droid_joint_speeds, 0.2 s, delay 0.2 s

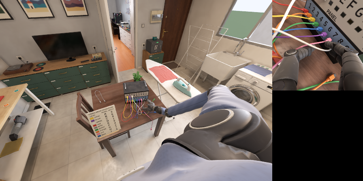R joints 30 66 -91 90 36 -9 131, 711 -526 793, 89 18 -41, 38 -80 46, 37, tips 0 -18 177, 15 32 176, -15 52 178. Torso joints 917. Base. Camera 123 -55 1738, 61 -39 -69, -54 -84 0

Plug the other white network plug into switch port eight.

[-0.08, 0.13, 0.01, 0.07, 0.07, 0.07, 0.01, 0.69, 0.000, 0.000, 0.000, 0.000, -0.012, 0.000, 0.000, -0.066, 0.000, -0.001, 0.000, 0.000, 0.00]
